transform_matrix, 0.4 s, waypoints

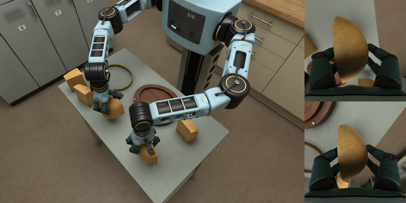R 577 -27 920, 0 0 -100, 91 41 0, 43, tips 19 -29 130, 19 30 131, -19 30 131, -19 -29 131. L 589 218 919, 0 0 -100, 93 -37 0, 49, tips 19 32 130, 19 -33 131, -19 -32 131, -19 32 131. Base. Camera 780 458 1655, -40 -40 -82, -71 71 0
right matrix: -0.415 0.910 0.001 0.577 0.910 0.415 0.000 -0.027 0.000 0.001 -1.000 0.920; gripper: 0.043; thumb: 0.019 -0.029 0.130; index: 0.019 0.030 0.131; middle: -0.019 0.030 0.131; ring: -0.019 -0.029 0.131
left matrix: 0.374 0.927 0.003 0.589 0.927 -0.374 -0.002 0.218 -0.001 0.003 -1.000 0.919; gripper: 0.049; thumb: 0.019 0.032 0.130; index: 0.019 -0.033 0.131; middle: -0.019 -0.032 0.131; ring: -0.019 0.032 0.131
base: 0.000 0.000 0.000

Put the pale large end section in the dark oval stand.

right matrix: 0.084 0.996 0.002 0.521 0.996 -0.084 -0.003 -0.020 -0.003 0.002 -1.000 0.922; gripper: 0.028; thumb: 0.019 -0.006 0.123; index: 0.019 -0.007 0.116; middle: -0.019 -0.007 0.116; ring: -0.019 0.006 0.117
left matrix: 0.374 0.927 0.003 0.589 0.927 -0.374 -0.002 0.218 0.000 0.003 -1.000 0.921; gripper: 0.034; thumb: 0.018 0.007 0.123; index: 0.019 0.007 0.116; middle: -0.019 0.006 0.116; ring: -0.019 -0.006 0.116
